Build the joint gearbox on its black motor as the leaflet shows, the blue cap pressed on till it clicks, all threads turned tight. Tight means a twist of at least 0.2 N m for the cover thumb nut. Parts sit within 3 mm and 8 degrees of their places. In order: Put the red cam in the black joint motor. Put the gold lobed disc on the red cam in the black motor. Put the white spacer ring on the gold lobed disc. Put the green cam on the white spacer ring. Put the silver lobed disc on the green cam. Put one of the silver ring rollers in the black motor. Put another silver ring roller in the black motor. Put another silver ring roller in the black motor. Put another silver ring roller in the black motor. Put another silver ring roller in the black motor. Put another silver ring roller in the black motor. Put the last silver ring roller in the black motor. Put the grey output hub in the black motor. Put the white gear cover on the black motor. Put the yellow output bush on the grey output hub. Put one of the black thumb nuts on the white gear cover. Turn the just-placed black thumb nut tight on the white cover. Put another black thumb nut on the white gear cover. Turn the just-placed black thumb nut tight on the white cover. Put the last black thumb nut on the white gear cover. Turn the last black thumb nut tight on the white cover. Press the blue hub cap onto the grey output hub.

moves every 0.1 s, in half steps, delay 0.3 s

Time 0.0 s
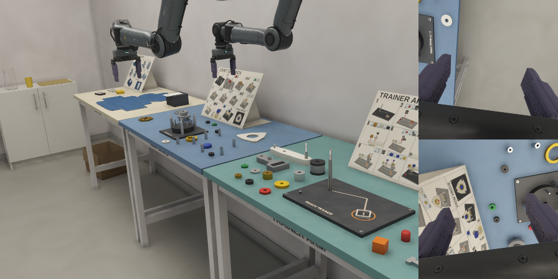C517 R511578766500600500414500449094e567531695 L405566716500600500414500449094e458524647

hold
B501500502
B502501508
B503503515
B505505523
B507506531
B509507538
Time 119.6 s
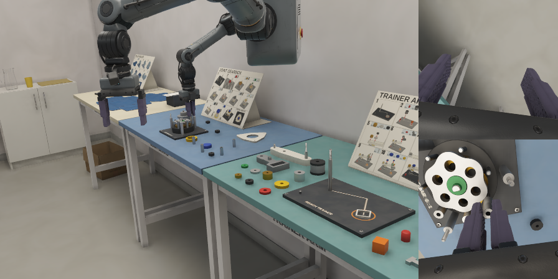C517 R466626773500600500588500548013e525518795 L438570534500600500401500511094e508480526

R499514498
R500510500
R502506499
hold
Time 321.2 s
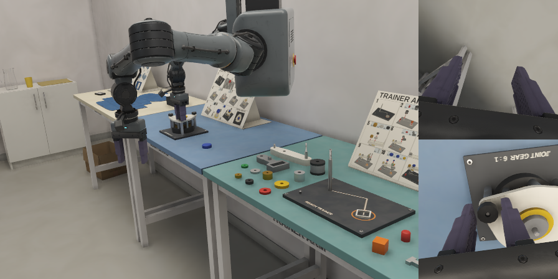C517 R455626757500600500434500575035e520524763 L433607562500600500403500525067e467514501

hold
hold
hold
hold
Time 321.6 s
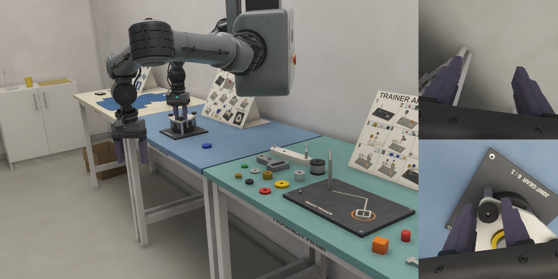C517 R455626757500600500404500527031e520523763 L433607562500600500403500525067e467514501

R500500500500526500500
R500500500500574500500
R500500500500606500500
R500500500500614500500
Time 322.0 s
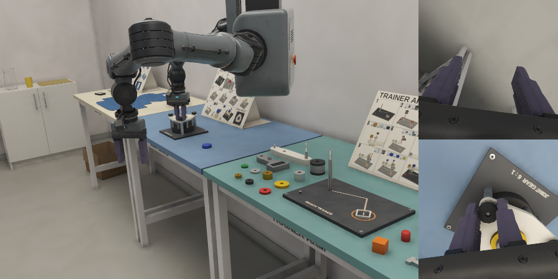C517 R455626757500600500404500529025e520523763 L433607562500600500403500525067e467514501

R500500500498616501500
R500500500498616501500
R500500500500616500500
R498500501500616500500e500504500
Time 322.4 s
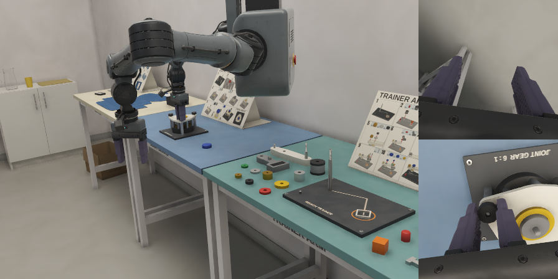C517 R455626757500600500453500588025e521526764 L433607562500600500403500525067e467514501

R498500501500616500500
R498500501500614500500
R498500501500614500500
R498500501500616500500
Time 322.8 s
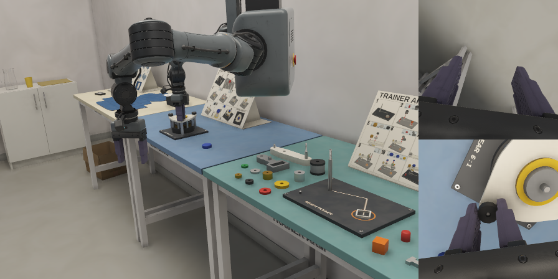C517 R455626757500600500540500592025e522528764 L433607562500600500403500525067e467514501

R498500501500616500500
R498500501500616500500e504508499
R499500503500616500500
R501500502500616500500
